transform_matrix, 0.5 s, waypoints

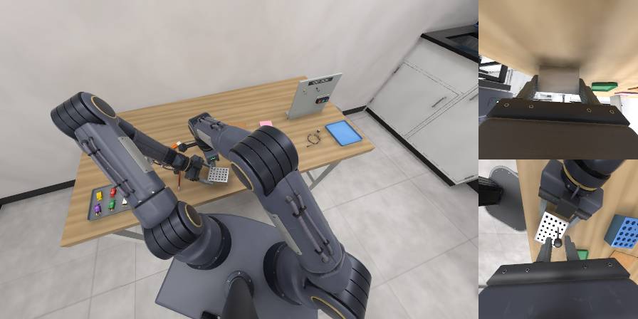R 361 239 138, 0 0 -100, 75 66 0, 25. L 344 251 31, 14 -74 -65, 98 18 0, 75. Camera 39 22 738, 52 15 -84, 28 -96 0
right matrix: -0.660 0.751 0.002 0.361 0.751 0.660 -0.001 0.239 -0.002 0.001 -1.000 0.138; gripper: 0.025
left matrix: -0.121 0.983 0.140 0.344 0.642 0.184 -0.744 0.251 -0.757 0.000 -0.653 0.031; gripper: 0.075

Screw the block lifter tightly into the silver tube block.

right matrix: -0.975 -0.223 0.002 0.361 -0.223 0.975 -0.002 0.239 -0.001 -0.002 -1.000 0.139
left matrix: -0.121 0.983 0.138 0.344 0.644 0.183 -0.743 0.250 -0.755 -0.001 -0.655 0.030; gripper: 0.065
